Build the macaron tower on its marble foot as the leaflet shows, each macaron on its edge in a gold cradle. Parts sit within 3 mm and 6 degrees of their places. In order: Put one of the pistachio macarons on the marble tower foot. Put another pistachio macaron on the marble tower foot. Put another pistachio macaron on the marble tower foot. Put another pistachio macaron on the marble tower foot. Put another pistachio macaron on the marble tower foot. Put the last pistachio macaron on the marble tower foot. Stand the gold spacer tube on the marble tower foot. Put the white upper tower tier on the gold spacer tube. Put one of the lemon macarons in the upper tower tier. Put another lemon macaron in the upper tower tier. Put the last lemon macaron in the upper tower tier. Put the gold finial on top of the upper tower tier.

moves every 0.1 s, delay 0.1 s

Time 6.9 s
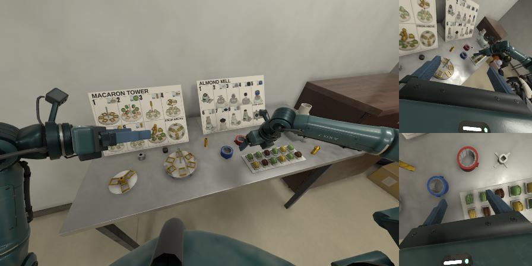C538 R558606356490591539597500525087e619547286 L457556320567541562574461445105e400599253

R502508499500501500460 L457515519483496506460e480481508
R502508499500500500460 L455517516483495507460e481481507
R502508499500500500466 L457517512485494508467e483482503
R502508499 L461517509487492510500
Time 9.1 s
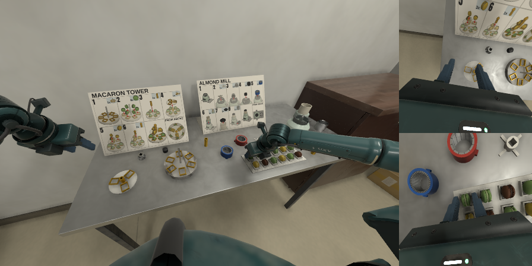C538 R560619355490591539597500524030e619551285 L402579328493588546599500516049e374569247

R500499500500500500500
hold
R500500500
hold
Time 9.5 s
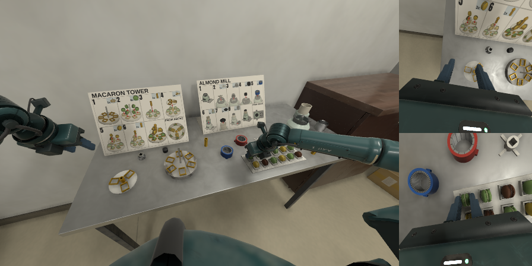C538 R560619355490592539597500524020e619551285 L402579328493588546599500516049e374569247

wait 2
R500490500
R497481501
R486476501498500499500
R472479501496500499500e485494522
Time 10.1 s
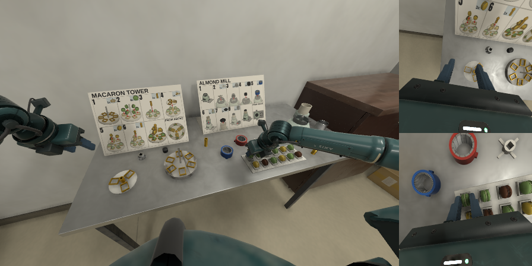C538 R560616355490592539597500524020e619550285 L402579328493588546599500516049e374569247

R458483502494500498500 L500500500500499500500
R450488503493500498500
R445491503492500498500
R444492503492501498500
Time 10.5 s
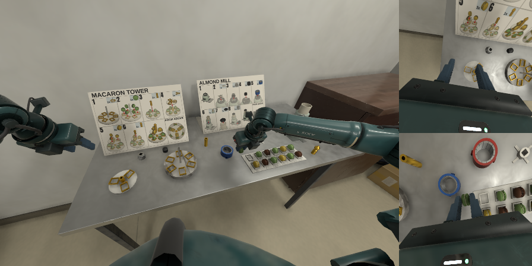C538 R544608356492595531597500524020e610548297 L402579328492588546599500517049e374569247

R444493502492501498500
R444494502493500498500
R444495502493500498500
R444496502492500498500
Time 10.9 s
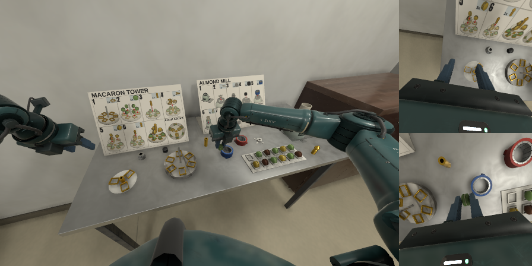C538 R521605357495598520597500524020e589549312 L402579328492588546599500517049e374569247

R444498502492500498500
R444499502492500498500
R445500502493500498500
R447500502493500498500
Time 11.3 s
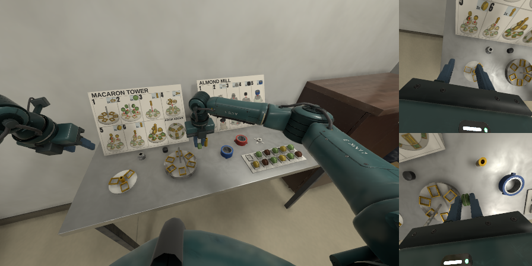C538 R497604358498600508597500524020e564549320 L402579328492588546599500517049e374569248

R454502501494500498500
R464505501495500499500
R480509501
R493511501
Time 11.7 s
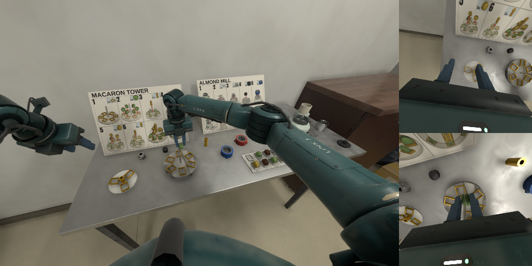C538 R478605359501600498597500524020e540549319 L402579328492588546599500517049e374569248

R499508501
hold
hold
hold
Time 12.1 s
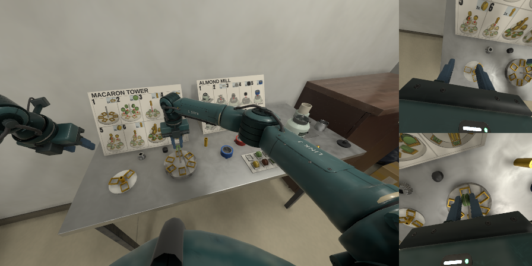C538 R476608359500600498597500524020e537550318 L402579328492588546599500517049e374569247

hold
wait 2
R500506499
R500512498500499500500
R500514498
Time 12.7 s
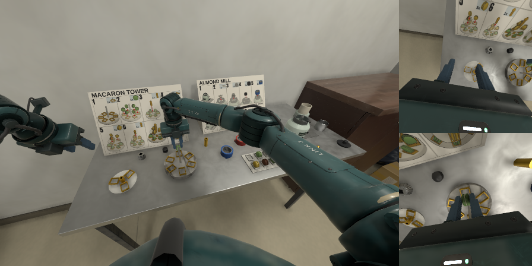C538 R476609359500600498597500524020e537551318 L402579328492588546599500517049e374569247

R500512498
R500510499
R500508500
hold
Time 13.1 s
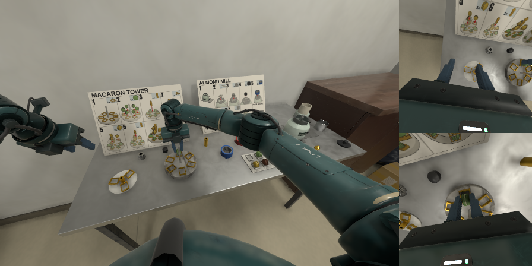C538 R476614358501600498597500525020e537553317 L402579328492588546599500517049e374569247

R500502500500500500510
hold
hold
hold
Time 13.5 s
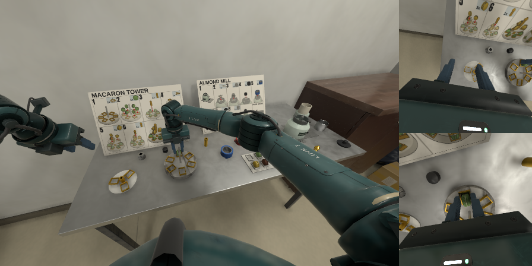C538 R476615358501600498597500525029e537554317 L402579328492588546599500517049e374569247

hold
hold
R500491500
R503483500
R516481500502500501500
